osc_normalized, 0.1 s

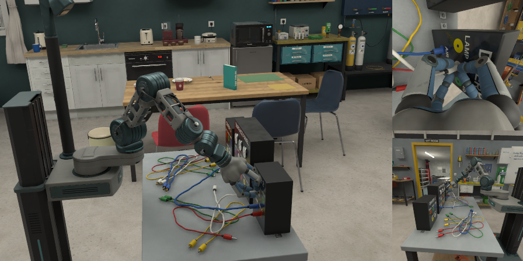R 683 -268 150, 67 0 -74, 53 -71 47, 17, tips 0 -23 156, 12 0 151, 0 13 151, -25 0 157. Base. Camera 347 -1524 862, 9 93 -35, 99 -11 -3

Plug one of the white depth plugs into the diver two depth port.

[-0.007, -0.001, 0.022, -0.002, -0.006, 0.000, 0.80, 0.000, 0.000, 0.000, 0.000, 0.000, 0.000, 0.000, 0.000, 0.000, 0.000, 0.000, 0.000, 0.000, 0.000, 0.000]
